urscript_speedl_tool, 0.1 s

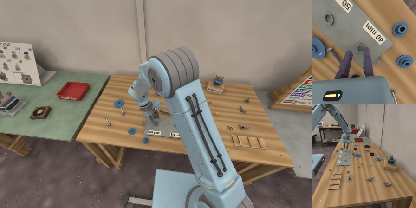R -14 592 395, 35 90 -25, -69 6 -72, 29. Base. Camera 653, 0 76 66, 100 0 0

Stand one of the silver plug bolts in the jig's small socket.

speedl(in_tool([-0.027, -0.255, -0.031, 0.25, 0.95, -0.77]), a=5)
rq_move(154)
set_base([0.000, 0.000, 0.00])
